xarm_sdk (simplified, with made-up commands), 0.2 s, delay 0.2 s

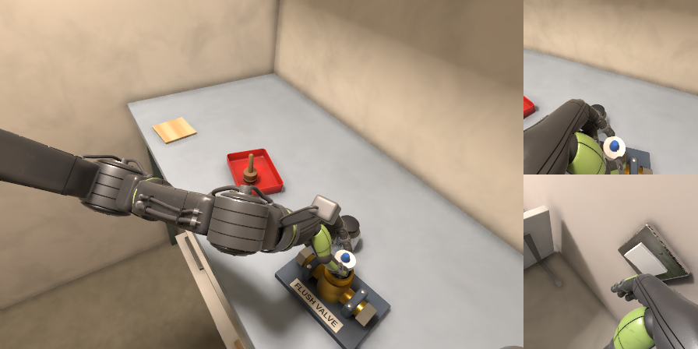R 589 -227 1211, 90 42 -7, 43 -87 25, 96, tips 15 -12 123, 21 106 124, 4 106 125, -13 107 122, -28 104 102. L 555 -19 937, 44 -50 -74, -75 -66 0, 18, tips 16 -23 124, 15 -67 125, 6 -44 66, -10 -42 59, -22 -40 54. Camera 290 -188 1359, 37 64 -67, 89 -46 6
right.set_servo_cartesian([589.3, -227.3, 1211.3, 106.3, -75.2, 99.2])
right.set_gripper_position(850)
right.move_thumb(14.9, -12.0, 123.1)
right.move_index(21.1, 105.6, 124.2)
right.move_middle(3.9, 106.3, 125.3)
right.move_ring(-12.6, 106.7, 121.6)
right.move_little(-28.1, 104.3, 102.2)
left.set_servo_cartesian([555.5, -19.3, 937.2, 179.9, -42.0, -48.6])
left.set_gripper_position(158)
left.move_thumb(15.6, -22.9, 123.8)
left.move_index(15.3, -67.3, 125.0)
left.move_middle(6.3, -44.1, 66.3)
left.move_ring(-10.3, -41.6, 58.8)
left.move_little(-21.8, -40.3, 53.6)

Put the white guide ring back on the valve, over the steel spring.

right.set_servo_cartesian([589.4, -227.5, 1211.2, 106.1, -75.1, 99.4])
left.set_servo_cartesian([555.6, -19.2, 933.6, 179.9, -42.0, -48.6])
left.set_gripper_position(23)
left.move_thumb(16.0, -30.4, 122.8)
left.move_index(16.4, -60.2, 124.0)
left.move_middle(6.3, -44.1, 65.2)
left.move_ring(-10.5, -41.8, 58.6)
left.move_little(-21.5, -40.2, 53.5)
